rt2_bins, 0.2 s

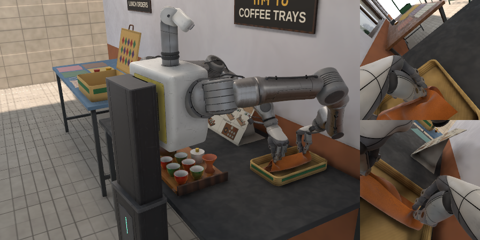R 692 -114 76, 1 0 -100, 12 99 0, 0, tips 17 42 134, 26 56 136, 7 57 135, -11 46 61. L 530 -93 75, 0 1 -100, 12 99 1, 0, tips 18 -46 135, 25 -58 135, 7 -50 134, -11 -47 60. Base. Camera -593 -1073 828, 50 79 -36, 84 -55 -4

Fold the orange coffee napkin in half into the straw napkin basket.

0 127 120 121 128 128 128 255 128 128 128 128 128 128 128 128 128 128 128 128 127 120 120 128 128 128 255 128 128 128 128 128 128 128 128 128 128 128 128 128 128 128
